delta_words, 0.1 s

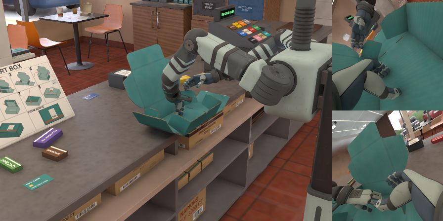R 107 595 1682, -55 21 -81, -80 17 58, 54, tips 12 6 104, 18 73 105, 3 73 106, -10 74 102. L 47 699 1580, -1 100 1, -30 1 -95, 49, tips 13 -9 104, 17 -71 106, 3 -70 105, -10 -71 102. Base. Camera 1654, -1 39 92, 100 2 0

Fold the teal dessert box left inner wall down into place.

R right 8 down 1 near 6 tipnear 2 tipright 2 close 1t500500500i500500500m500500500r500499500 L down 12 near 4 tipaway 0 open 2t501503500i500500500m500501500r500500500 B500500500
